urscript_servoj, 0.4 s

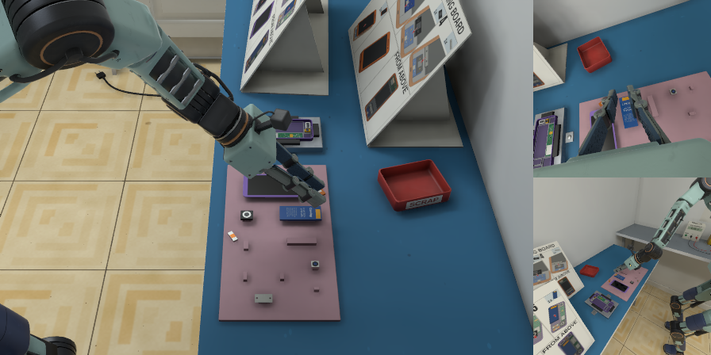R joints 8 53 37 108 -119 45 -54, 653 134 877, 67 -12 -73, -18 -98 -1, 24. Torso joints 377. Camera 430 -632 1692, 13 70 -70, 98 -18 0
servoj([0.1457, 0.9262, 0.6510, 1.8921, -2.0846, 0.7886, -0.9470])
rq_move(212)
set_torso([0.377])

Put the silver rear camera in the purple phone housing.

servoj([0.3293, 0.8932, 0.6232, 2.0240, -2.2926, 0.7249, -0.8516])
